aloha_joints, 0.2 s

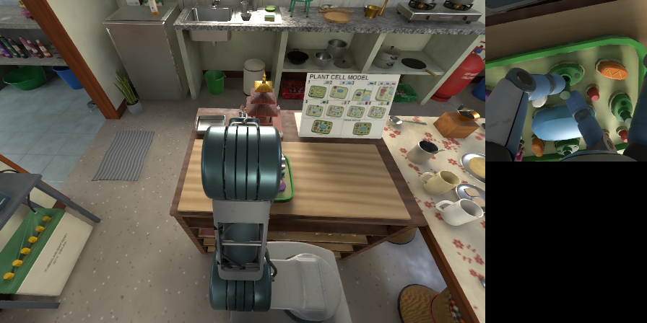R joints -88 90 15 121 0 44 -34, 394 154 92, 0 -1 -100, 84 54 0, 8, tips 0 -15 158, 112 0 148, 0 12 158, -116 0 145. Torso joints 538. Base. Camera 13 163 742, 60 0 -80, 0 -100 0
[-1.532, 1.562, 0.260, 2.112, 0.007, 0.768, -0.601, 0.05, 0.000, -0.015, 0.158, 0.112, 0.000, 0.148, 0.000, 0.012, 0.158, -0.116, 0.000, 0.145, 0.538, 0.000, 0.000, 0.000]

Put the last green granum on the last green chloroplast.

[-1.531, 1.562, 0.268, 2.118, 0.000, 0.754, -0.600, 0.00, 0.000, -0.011, 0.156, 0.112, 0.000, 0.147, 0.000, 0.005, 0.155, -0.117, 0.000, 0.145, 0.538, 0.000, 0.000, 0.000]
